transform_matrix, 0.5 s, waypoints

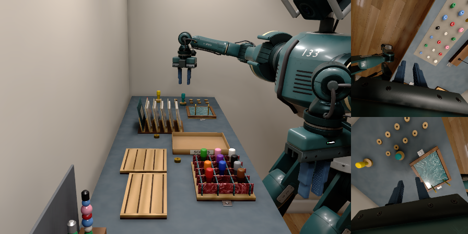R 234 -659 138, -1 1 -100, -81 58 2, 32. L 331 363 152, 1 0 -100, 100 1 1, 20. Base. Camera 738 783 466, -29 -90 -32, -95 30 2
right matrix: -0.583 -0.812 -0.013 0.234 -0.812 0.583 0.010 -0.659 -0.001 0.016 -1.000 0.138; gripper: 0.032
left matrix: -0.012 1.000 0.008 0.331 1.000 0.012 -0.003 0.363 -0.003 0.008 -1.000 0.152; gripper: 0.020
base: 0.000 0.000 0.000

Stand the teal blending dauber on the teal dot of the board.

right matrix: -0.583 -0.812 -0.015 0.217 -0.813 0.583 0.000 -0.722 0.008 0.012 -1.000 0.087
left matrix: -0.012 1.000 0.008 0.331 1.000 0.012 -0.002 0.363 -0.002 0.008 -1.000 0.152
